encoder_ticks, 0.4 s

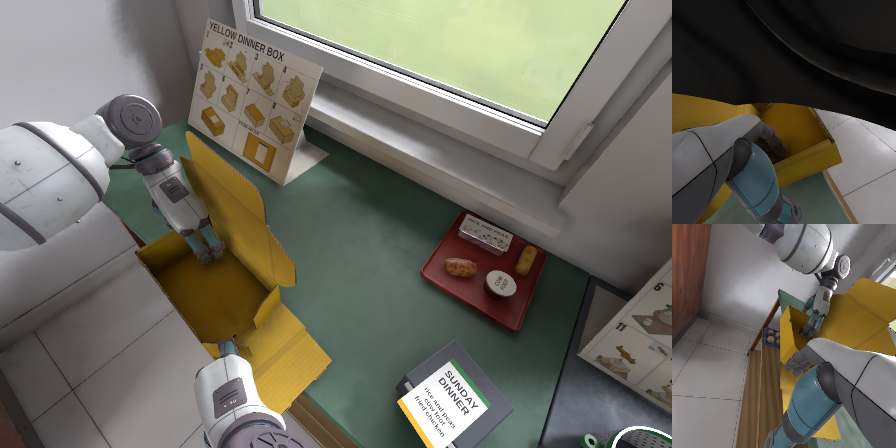R joints 105 23 -91 116 45 -62 49, 588 189 815, 3 3 -100, 62 79 4, 119, tips 22 -14 152, 30 130 154, 6 130 155. L joints 93 46 -51 56 95 -97 -97, 805 467 798, 3 11 -99, 21 97 11, 76, tips 21 -9 153, 30 -106 155, 6 -106 154. Torso joints 371. Base. Camera 551 49 1347, 61 23 -76, 42 -91 6
3248,2305,1009,3366,2556,1344,2604,119,22,-14,152,30,130,154,6,130,155,3107,2576,1467,2687,3126,942,943,76,21,-9,153,30,-106,155,6,-106,154,371,0,0,2048

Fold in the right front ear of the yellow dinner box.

3257,2243,1017,3258,2590,1371,2559,119,22,-14,151,30,129,154,5,131,155,3105,2576,1462,2690,3115,949,941,77,21,-9,153,31,-107,155,6,-106,155,369,0,0,2048
